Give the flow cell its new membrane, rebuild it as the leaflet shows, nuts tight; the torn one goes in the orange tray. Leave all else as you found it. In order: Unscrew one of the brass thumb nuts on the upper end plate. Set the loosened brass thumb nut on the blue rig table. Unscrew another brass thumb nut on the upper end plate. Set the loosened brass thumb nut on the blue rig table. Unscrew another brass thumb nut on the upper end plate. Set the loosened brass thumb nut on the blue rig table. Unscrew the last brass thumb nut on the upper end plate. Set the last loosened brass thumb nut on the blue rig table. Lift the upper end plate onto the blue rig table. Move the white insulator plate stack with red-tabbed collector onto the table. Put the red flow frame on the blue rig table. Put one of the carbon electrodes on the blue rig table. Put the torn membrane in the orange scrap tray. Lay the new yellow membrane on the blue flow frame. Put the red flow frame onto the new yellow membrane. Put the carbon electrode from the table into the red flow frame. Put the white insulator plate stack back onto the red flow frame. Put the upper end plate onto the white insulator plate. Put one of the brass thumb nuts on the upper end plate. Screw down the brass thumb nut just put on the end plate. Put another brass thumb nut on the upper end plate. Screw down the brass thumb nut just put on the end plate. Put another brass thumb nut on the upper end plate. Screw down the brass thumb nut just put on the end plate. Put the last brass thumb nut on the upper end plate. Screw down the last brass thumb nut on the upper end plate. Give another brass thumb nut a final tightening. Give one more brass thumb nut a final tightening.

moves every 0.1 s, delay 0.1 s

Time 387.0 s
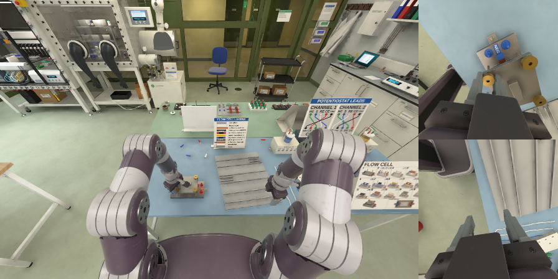C544 R578678325500600500498500600065e566557297 L454697343500600500568500574024e453576315

L500499500500553500500
L500499500500552500500
L500500499500539500500
L500499499500483500500
hold
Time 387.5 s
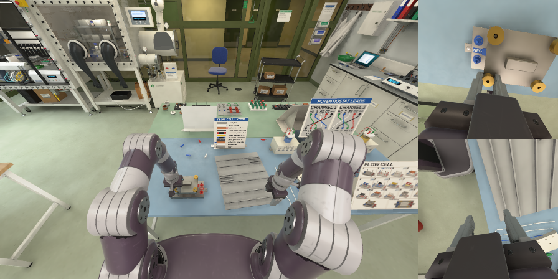C544 R578678325500600500498500600065e566557297 L454697343500600500600500491025e453576315

hold
hold
hold
L500499499500523500500
L500499499501546500500
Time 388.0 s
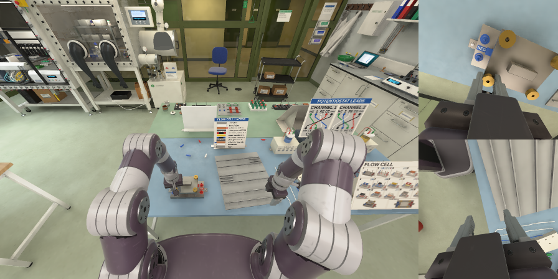C544 R578678325500600500498500600065e566557296 L454697343500600500599500514024e453575315

L500499499501553500500
L500499499500554501500
L500499499500555501500
L500499499500551500500
L500499499500532500500
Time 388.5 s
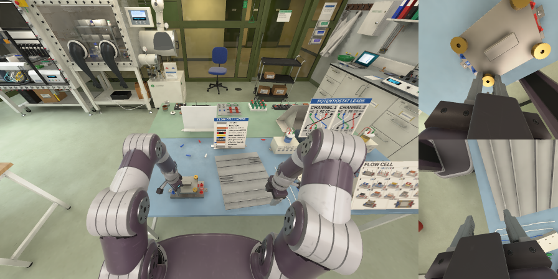C544 R578678325500600500498500600065e566557296 L454697343500600500565500424025e453575315

hold
hold
hold
L499499499500501500511
hold
hold
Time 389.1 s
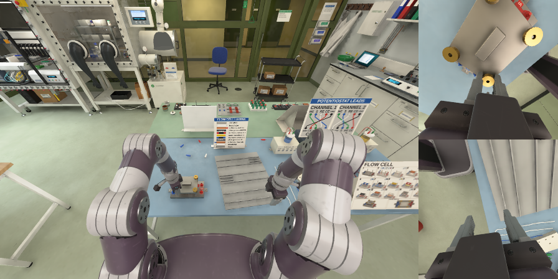C544 R578678325500600500498500600065e566557296 L454697343500600500550500413035e453575315

hold
hold
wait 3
L500491499500477500500
L501483499500456500500
L504481502501457500500
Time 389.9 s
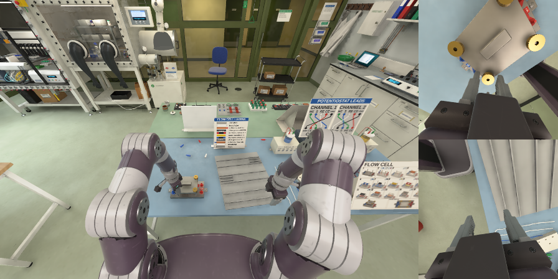C544 R578678324500600500498500600065e566557296 L454695343500600500569500427036e453574314

L508482506500465500500
L513488510500461500500
L515496512500454499500
L516499512500450499500
L516499513500449499503
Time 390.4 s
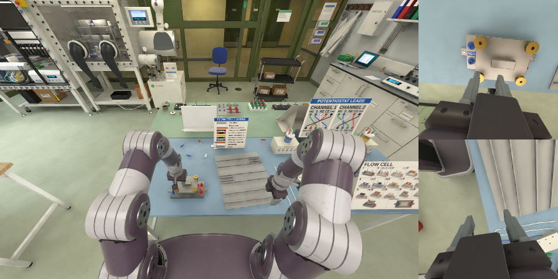C544 R578678325500600500498500600065e566557297 L460689348499600500600501501036e457570313

L516500512500449499500
L516499512501450499500
L517499512501449500500
L517500512500449499500
L517500513500449499500
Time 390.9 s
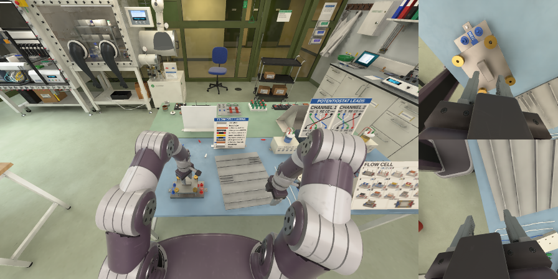C544 R578678325500600500498500600065e566557297 L469689356499600500554501584039e462574316

L516500513500450499500
L516499513501449500500
L515501511501450500500
L513507509501458499500
L509513507501468499500
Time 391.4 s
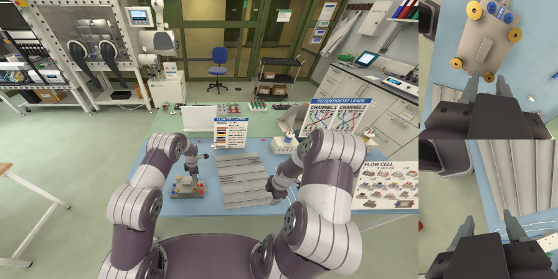C544 R578678324500600500498500600065e566557296 L478690363500600499463501593039e467578319

L505513504501472500500
L501510501500472500500
L500508499500473499500
L499507499501477499500
L499504499501486500500
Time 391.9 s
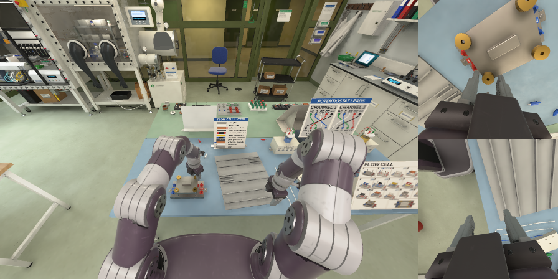C544 R578678324500600500498500600065e566557296 L480696364500600499421501561039e469584322

hold
hold
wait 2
L499499499
L498499499
hold
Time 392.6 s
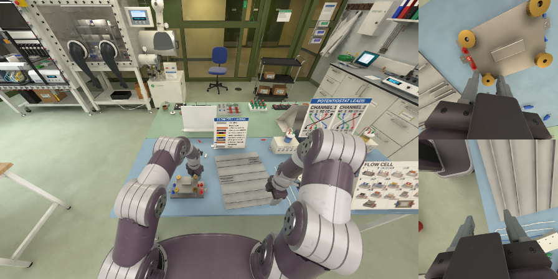C544 R578678324500600500498500600065e566557296 L480697364500600500416500555039e469585322

hold
hold
L500499499500523500461
L500500499500546500500
L500500499500552500500
L499500499500552500500
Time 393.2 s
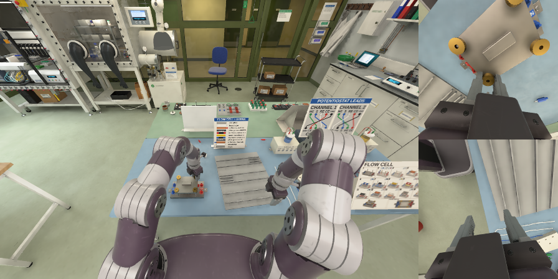C544 R578678324500600500498500600065e566557296 L480697364500600499440501580025e469585322

L499500499501553500500
L499500499501553500500
L499500499500553501500
L499500500500553501500
L499500500500553500500
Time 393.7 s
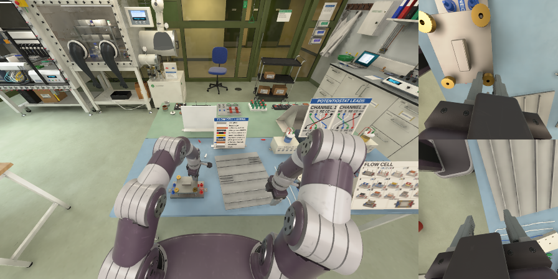C544 R578678325500600500498500600065e566557296 L480697364500600500536500593024e469585322

L499500500500553500500
L499500500500553500500
L499500500500553500500
L499500500500552500500
L499500500501552501500
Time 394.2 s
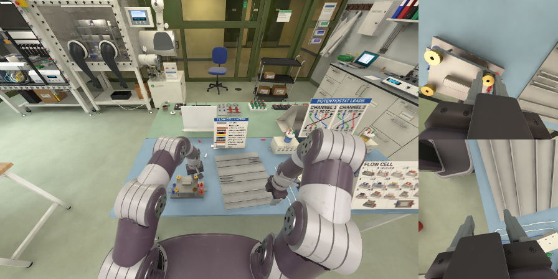C544 R578678325500600500498500600065e566557297 L480697364500600500598500517024e469585322

L499500500501554501500
L499500500500554501500
L499500500500553501500
L500500500501553500500
L500500500501553500500
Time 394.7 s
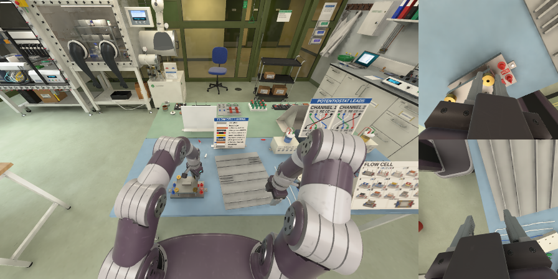C544 R578678325500600500498500600065e566557297 L480697364500600500566500425024e469585322

L500500500501552501500
L500500500501553501500
L499500500501553500500
L499499499500491500500
hold
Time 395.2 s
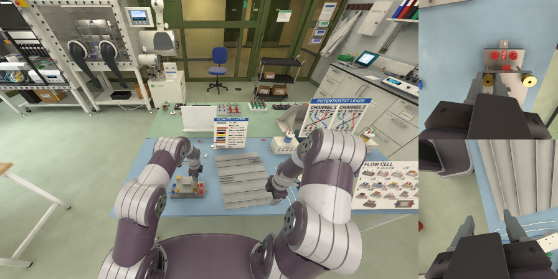C544 R578678325500600500498500600065e565557297 L480697364500600500472500404025e469585322

hold
hold
hold
L499499499500477500510
L499499499500453500508
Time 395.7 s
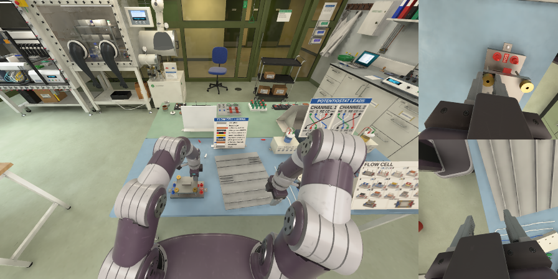C544 R578678324500600500498500600065e566557296 L480697364500600500506500400024e469585322

L499499499500445499500
L500499499500445499500
L500499499500445500500
L499499499500444500500
L499500499500445500500
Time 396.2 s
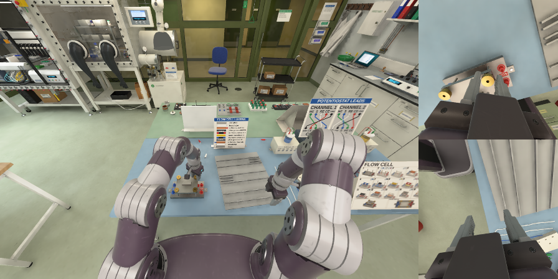C544 R578678324500600500498500600065e566557296 L480697364500600500590500456032e469585322

L499500499500446499500
L500499499500445499500
L499499499500445500500
L499499499500444500500
L500499498500449499500
